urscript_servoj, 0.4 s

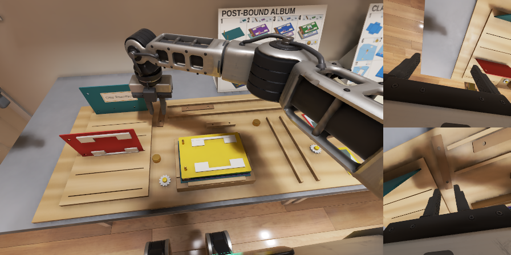R joints 81 -4 -89 56 -99 86 67, 504 55 74, 0 0 -100, -13 -99 0, 29. L joints 106 72 -97 89 -85 99 16, 434 435 215, 0 0 -100, -1 -100 0, 110. Torso joints 398. Base. Head -7 52. Camera 115 -9 464, 61 -8 -79, -12 -99 0
servoj([1.4108, -0.0670, -1.5510, 0.9714, -1.7228, 1.5057, 1.1722]) # right
rq_move(187) # right
servoj([1.8471, 1.2592, -1.6867, 1.5553, -1.4852, 1.7220, 0.2839]) # left
rq_move(0) # left
set_torso([0.398])
set_base([0.000, 0.000, 0.0000])
set_head([-0.1229, 0.9045])

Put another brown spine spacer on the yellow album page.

servoj([1.3584, -0.0775, -1.5791, 0.9342, -1.7484, 1.4519, 1.1532]) # right
